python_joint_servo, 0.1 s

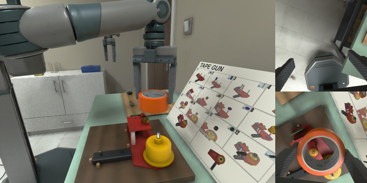R joints 123 99 -112 87 -95 100 -38, 371 -764 169, 0 1 -100, 45 -89 -1, 103. L joints 97 14 -85 92 -83 96 -101, 589 -12 241, 0 0 -100, 0 -100 0, 128. Torso joints 688. Base. Camera 57 -1098 334, 57 77 -30, 80 -60 -3
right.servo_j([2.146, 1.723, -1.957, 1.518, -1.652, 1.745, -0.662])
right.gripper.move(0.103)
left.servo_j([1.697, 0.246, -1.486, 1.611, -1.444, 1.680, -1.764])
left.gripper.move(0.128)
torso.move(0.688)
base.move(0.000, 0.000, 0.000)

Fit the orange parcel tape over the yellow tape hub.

right.servo_j([2.136, 1.770, -1.896, 1.382, -1.722, 1.775, -0.860])
right.gripper.move(0.097)
